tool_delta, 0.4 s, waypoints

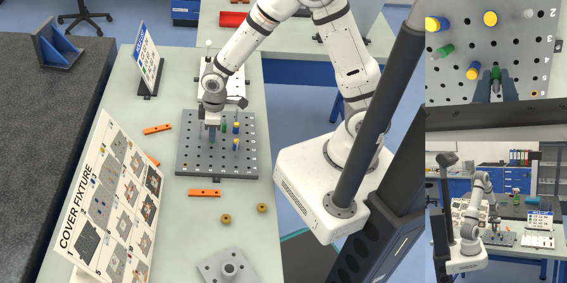R 37 889 930, 0 100 0, -3 0 -100, 15. Base. Camera 1816, 3 70 71, 100 -4 0

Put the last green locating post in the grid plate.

R500500509500500500493 B500500500
